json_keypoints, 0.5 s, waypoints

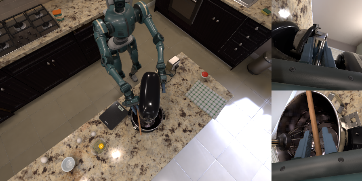R 805 -320 1118, 78 -1 -63, -38 -80 -47, 24. L 777 -51 1112, 85 -45 -29, 23 -18 96, 16. Camera 1003 -461 2080, -34 21 -92, 54 84 0
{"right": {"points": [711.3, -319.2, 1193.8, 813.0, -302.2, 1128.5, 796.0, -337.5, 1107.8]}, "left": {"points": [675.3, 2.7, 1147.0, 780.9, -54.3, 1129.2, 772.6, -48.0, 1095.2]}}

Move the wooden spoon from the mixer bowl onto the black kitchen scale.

{"right": {"points": [712.7, -319.0, 1190.9, 810.3, -312.6, 1120.6, 802.4, -328.7, 1111.1]}, "left": {"points": [677.0, 5.0, 1146.3, 781.2, -52.3, 1124.3, 774.2, -47.0, 1096.7]}}
